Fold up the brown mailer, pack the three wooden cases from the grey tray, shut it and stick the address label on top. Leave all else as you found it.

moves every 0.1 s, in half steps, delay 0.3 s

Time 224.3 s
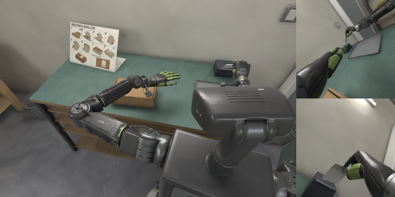C547 R629645458516542589507409541000t515544623i517554625m506545563r490542556l478541551e653654335 L524663424542588521421547460030t556396574i527357597m505346602r482355597l460377585e428636356

R501496498
hold
hold
B499504501
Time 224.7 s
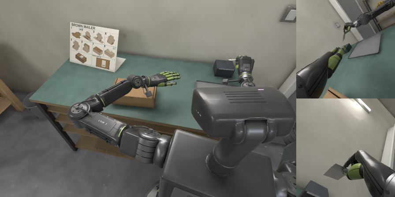C547 R629636455517537591506407537000t515544623i517554625m506545563r490543556l478542551e655652335 L524663424542588521421547460030t556396574i527357597m505346602r482355597l460377585e428636356

B498511503
B496520506
B494528509
B492535511
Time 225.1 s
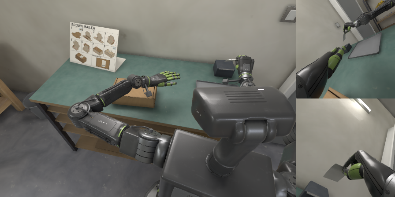C547 R628636456516537591506407537000t515544623i517554625m506545563r490543556l478542551e653652335 L523663424542588521421547460030t556396574i527357597m505346602r482355597l460377585e426636356

B490541512
B489547514
B489552516
B488556517
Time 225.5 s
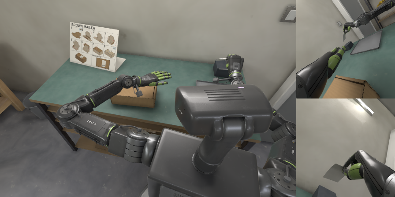C547 R609636460514537592505407537000t515544623i517554625m506545563r490543556l478542551e636652341 L506663425541588523422547458030t556396574i527357597m505346602r482355597l460377585e409636354

B486559518
B486560519
B486562519
B485563519
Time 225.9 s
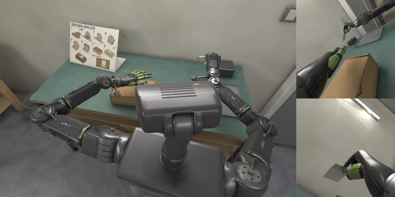C547 R577636466509537592503407537000t515544623i517554625m506545563r490543556l478542551e609652348 L475663427540588524424547454030t556396574i527357597m505346602r482355597l460377585e381636350

B486562519
B487559518
B487556517
B488551516
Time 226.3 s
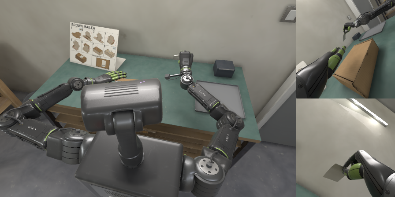C547 R539636471504537593501407537000t515544623i517554625m506545563r490543556l478542551e577652356 L439663425539588527427547450030t556396574i527357597m505346602r482355597l460377585e350636343

B489547514
B491540512
B493535510
B494527508
